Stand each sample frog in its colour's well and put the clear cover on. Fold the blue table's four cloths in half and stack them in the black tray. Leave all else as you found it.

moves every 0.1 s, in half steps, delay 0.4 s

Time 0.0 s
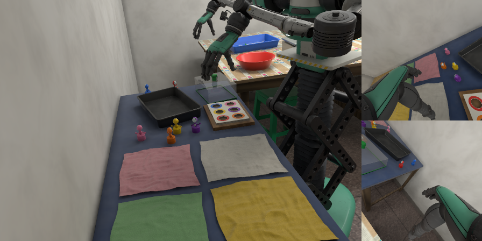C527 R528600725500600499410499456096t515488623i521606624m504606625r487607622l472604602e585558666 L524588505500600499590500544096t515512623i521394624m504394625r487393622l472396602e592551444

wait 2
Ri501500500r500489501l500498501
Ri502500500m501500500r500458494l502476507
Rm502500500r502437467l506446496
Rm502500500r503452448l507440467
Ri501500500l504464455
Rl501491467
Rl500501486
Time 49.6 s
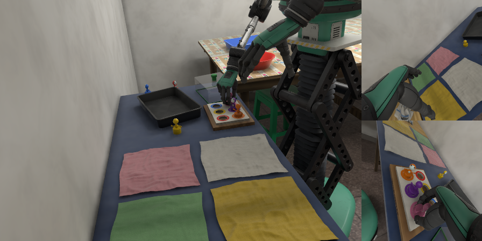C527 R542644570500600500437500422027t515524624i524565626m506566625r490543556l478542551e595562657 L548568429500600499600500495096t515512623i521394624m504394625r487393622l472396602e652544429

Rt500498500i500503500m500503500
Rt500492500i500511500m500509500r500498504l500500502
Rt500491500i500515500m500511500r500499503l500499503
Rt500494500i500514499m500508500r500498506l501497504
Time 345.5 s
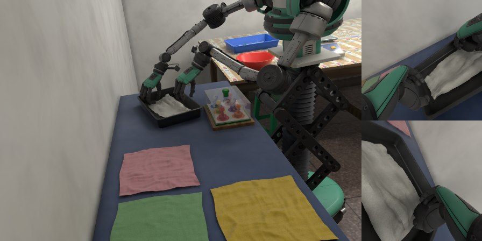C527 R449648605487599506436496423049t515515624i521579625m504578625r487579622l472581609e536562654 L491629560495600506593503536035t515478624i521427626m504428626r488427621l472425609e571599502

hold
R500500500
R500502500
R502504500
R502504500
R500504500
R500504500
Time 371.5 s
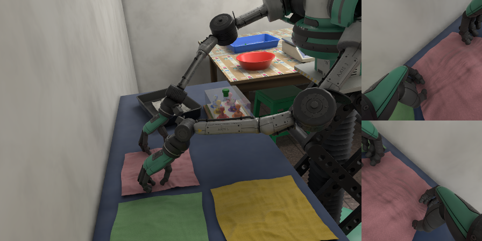C527 R461650490500600496403499475050t515511625i521572626m504579626r488572622l473576609e536561553 L467652439499600504600501500012t517458618i521436623m504425624r488426622l473424609e572589416

Rt503527492i499485496m500488498r500494500l500494500 Lt500500501m500500501r500503500l500503500
Rt501516495i500488498m500490499r500492500l500492500 Lt502486496i500507498m500505500l500501500
Rt501510497i500489498m500492500r500492500l500492500 Lt503474489i500514495m500509498r500501500l500501500
Rt501511496i500490497m500492500r500497500l500496500 Lt503473486i499515494m500510497l500502500
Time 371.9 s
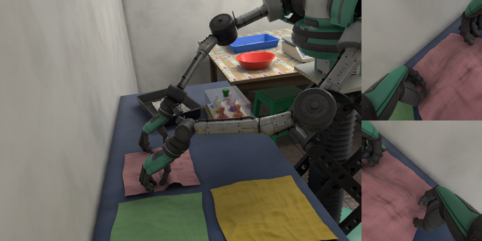C527 R461650490500600496403499475030t515523623i521563623m504574624r488569622l473571609e536561553 L467652439499600504600501500015t515464623i521437625m504429624r488433622l472431609e572589416

Rt498489506i500508503m500503503r500501500l500501500 Lt502482491i499511496m500508498r500502500
Rt498488504i500508502 Lt500517506i500496502m500497502
Rt499489504i500509502m500504502r500502500l500503500 Lt500521506i501494502m500499503r500498500l500498500
R500498500t500490501i500509500m500507500r500507500l500507500 L500498500t500524504i501487501m500494502r500492500l500492500
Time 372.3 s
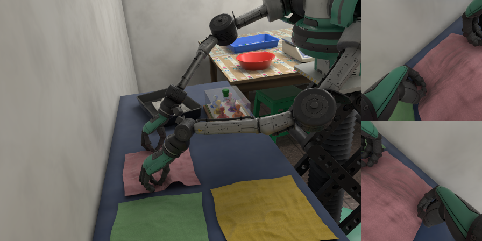C527 R461651490500600496403499475000t517543619i521552623m504560623r488560622l473562609e536561553 L466652439499600504600501500001t516453620i521443623m504431624r488437622l472435609e572589416

R500498500t500488501i500512500m500511500r500512500l500510500 L498494500t500515502i500485501m500493502r500492500l500492500
Rr500509500l500509500 Lt500511501i500491500m500492501
R500498500r500505500 Li500499500
Lt500501500i500503500m500499500
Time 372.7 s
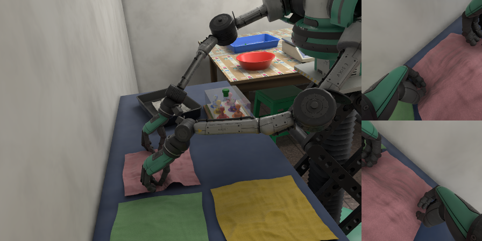C527 R461650490500600496403499475013t515533624i521560625m504562625r488561622l473563609e536561553 L467652439499600504600501500007t515461623i521441625m504436624r488438622l472436609e572589416

Lm500502500
hold
Lt500499500
R500498500t500497500i500503500m500503500r500504500l500504500 L500496500t500503500i500496500m500496500r500496500l500496500
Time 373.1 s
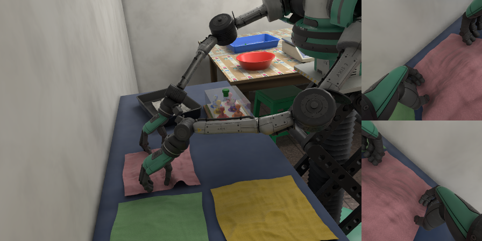C527 R460650490500600496403499475035t515522625i521572625m504572625r488572622l473574609e536561553 L466651439499600504600501500034t515477625i521428625m504429626r488430622l472428609e572589416

R500490500t500491500i500509500m500509500r500509500l500507500 L502490500t500509500i500490500m500490500r500490500l500491500
R500482500t500490500i500510500m500510500r500510500l500508500 L502482500t500513500i500487500m500487500r500488500l501489500
R500476500 L500476500r500491500
R500476498l500504500 L500476498l500495500
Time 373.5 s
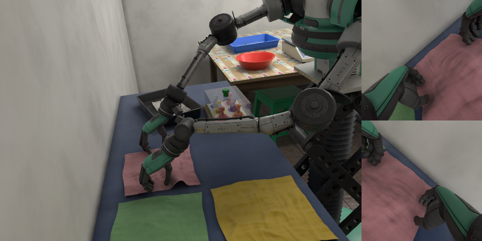C527 R461650490500600496403499475036t515521625i521572625m504573625r488573622l473574609e536561553 L466651439499600504600501500031t515476625i521430625m504430626r488430622l472428609e572589416

R500478500l500503500 L500478500r500498500
R502484500 L500486500
L500492500
L500496500
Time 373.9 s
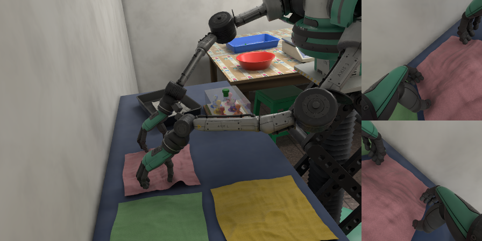C527 R460647490500600496403499475056t515511625i521582625m504583625r487583622l473583609e535559554 L466648439499600504600501500056t515489625i521417625m504417626r488417622l473417609e572589415

hold
hold
R500502500500498500500 L504502501500498500500
R500504500500496500500 L508504499
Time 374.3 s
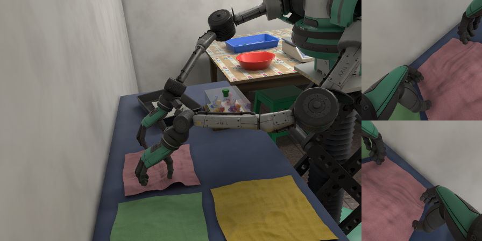C527 R461644490500600496403499475057t515511625i521583625m504583625r487583622l473586609e535557556 L466645439499600504600501500058t515490625i521417625m504417626r488416622l472414609e572588414

R500508498502494500500 L513508498498494500500
R502510498504494501500 L514508498498492500500
R502514498504494501500 L516512499498492500500
R500516500502494500500 L514516498498494498500
R500518500 L508518499
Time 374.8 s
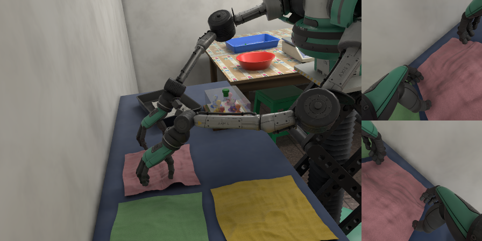C527 R460645490500600496403499474057t515511625i521583625m504583625r487583622l473586609e535557556 L467646439499600503600501501058t515490625i521417625m504417626r488416622l472415609e573589414

R502516500 L504518501
R502512500 L502514500
R500508500 L500508500
R500504500 L500504500
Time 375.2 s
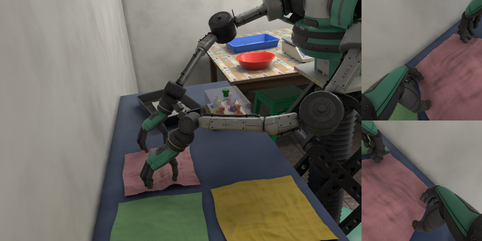C527 R461648490500600498405499470057t515511625i521583625m504583625r487583622l473586609e535559554 L470648439500600502600500506058t515490625i521417625m504417626r488416622l472415609e575590413

hold
hold
hold
R500502500 L500500500
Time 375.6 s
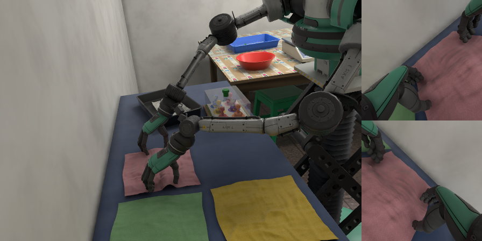C527 R461650490500600498405499470057t515511625i521583625m504583625r487583622l473586609e536561553 L470651439500600502600500506058t515490625i521417625m504417626r488416622l472415609e575591414

R500504500 L500504500
R500506500 L500506500
R500506500 L500506500
R502510500 L502508500
Rt501500500
R500508500
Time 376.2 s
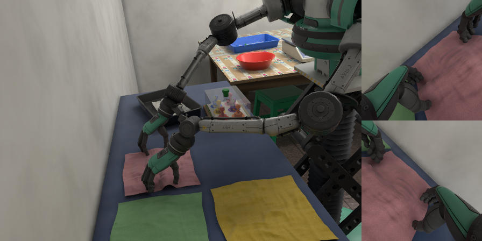C527 R461650490500600498405499470057t515511625i521583625m504583625r487583622l473586609e536561553 L470651439500600502600500506058t515490625i521417625m504417626r488416622l472415609e575591414

Rt501499500 L500508500
R500508500
hold
hold
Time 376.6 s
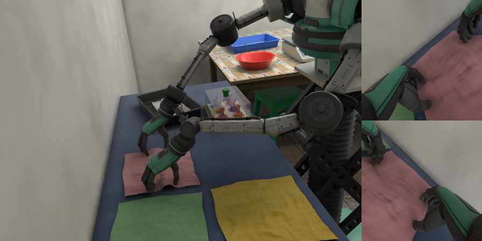C527 R461651490500600498405499470057t514511624i521583625m504583625r487583622l473586609e536562552 L470652439499600502600501506058t515490625i521417625m504417625r488416622l472415609e575591415

hold
Rt501505500i500495500m500495500r500495500l500495500 Lt500495500i500505500m500505500r500505500l500504500
hold
Ri500495500r500495499l500496500 L502510500i500505500r500505500l500504500
Ri500495500m500495500r500495499l499496500 Li500505500m500500501r500505500l500504500
Rm500495500 L502508500l500504500
Rt500501500m500495500l500497500 Lt501495500
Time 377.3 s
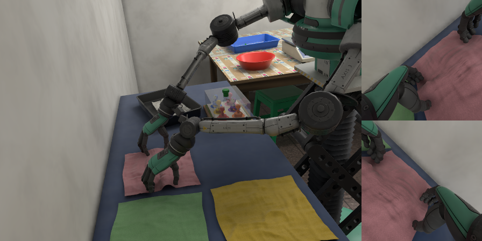C527 R461651490500600498405499469056t515511624i521580625m504583625r487581622l473582609e536562552 L470652439499600502600501506056t515490625i521420625m504417625r488419622l472417609e575591415

Rm500495500 L500510500t500495500
Lt500495500
Rt501506500i500498500m500499500r500497500l500496500
Rt501510499i500496499m500498499 Lt500497500i500501500m500501500r500503500l500503500
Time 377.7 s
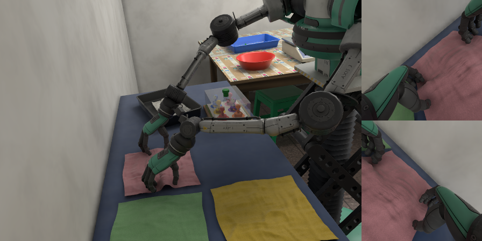C527 R461651490500600498405499469051t514511624i521574625m504580625r488575621l472578609e536562552 L470651439499600502600501506050t515487625i521425626m504417626r488425622l472422609e575591415

Rt501513499i500495499m500497499r500497500 Lt501493499i500504499m500503499
Ri500496499 Lt501489498i500506499m500504499
Rt501512499i500497500m500496500r500498500l500498500 Lt501488498
Ri500497500m500496500 Li500503500m500504500r500501500l500501500
Rt501511499r500498500l500498500 Lt500494500i500503500m500505500r500502500l500502500
